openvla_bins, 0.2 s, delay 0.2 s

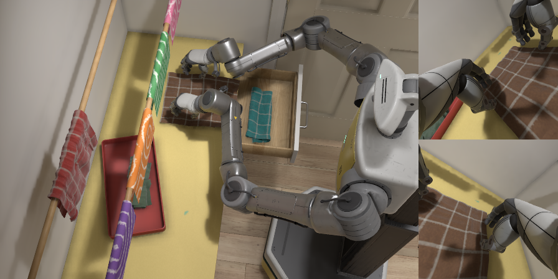R -59 -262 1984, -9 43 90, -92 -39 9, 40, tips 14 23 134, 25 78 135, 7 79 135, -11 79 131. L -84 -104 1899, -9 43 90, 88 46 -13, 39, tips 14 -23 134, 25 -79 135, 7 -79 135, -12 -79 131. Base. Camera 2441, 0 -47 -88

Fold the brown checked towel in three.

156 130 125 137 114 141 98 128 128 128 128 128 128 128 128 128 128 128 128 156 130 124 138 115 140 97 128 128 128 128 128 128 128 128 128 128 128 128 128 128 128
